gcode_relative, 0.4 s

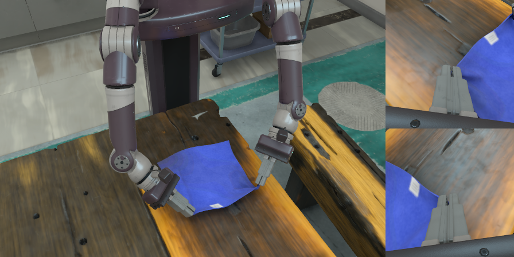R 607 -274 46, 59 52 -62, 65 -76 -1, 3. L 614 -51 55, 44 -65 -62, -83 -56 0, 2. Camera 1054 -474 865, -63 30 -72, 43 90 0

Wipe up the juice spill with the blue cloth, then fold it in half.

T1 G91 G1 X13.4 Y-0.9 Z-14.2 A-0.3 B-0.4 C0.6 S0.0
T2 G91 G1 X14.5 Y-0.9 Z-15.4 A-0.1 B0.1 C1.0 S0.0
